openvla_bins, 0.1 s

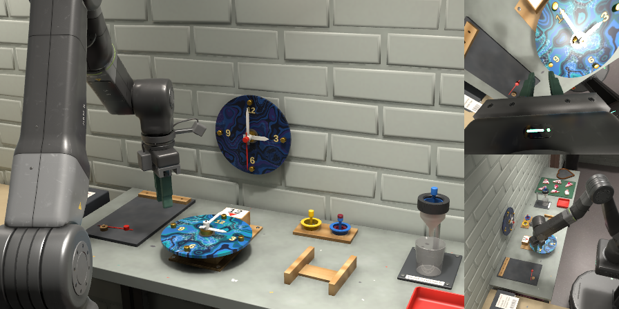R -144 94 1387, 5 93 37, 42 32 -85, 28. Base. Camera 649, -4 -94 -33

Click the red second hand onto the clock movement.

115 128 136 130 154 140 64 128 128 128
